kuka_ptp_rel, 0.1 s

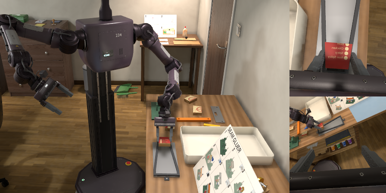R joints 49 120 -64 122 -27 45 -100, 384 -358 1149, 39 66 -64, 70 -66 -25, 110. L joints 16 39 -42 99 -45 -44 -117, 480 125 845, 38 -24 -89, -52 -86 1, 58. Torso joints 832. Base. Camera 1542 -633 1740, -77 46 -44, 51 86 1

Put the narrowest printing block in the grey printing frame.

L: PTP_REL {A1 -0.01, A2 -0.08, A3 -0.29, A4 -0.46, A5 0.63, A6 0.21, A7 -0.50}
L: GRIP(45.0)
